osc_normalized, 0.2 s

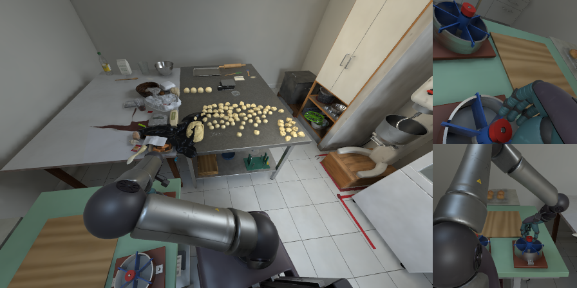R 362 369 104, 1 0 -100, -56 83 -1, 38, tips 15 20 124, 21 73 125, 4 73 125, -13 74 122, -27 76 109. Base. Camera 17 133 811, 64 -19 -74, -29 -96 0

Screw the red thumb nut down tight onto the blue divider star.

[0.007, 0.000, 0.002, -0.009, 0.003, 0.618, 0.21, 0.000, 0.000, 0.000, 0.000, 0.000, 0.000, 0.000, 0.000, 0.000, 0.000, 0.000, 0.000, 0.000, 0.000, 0.000, 0.000, 0.000, 0.000]
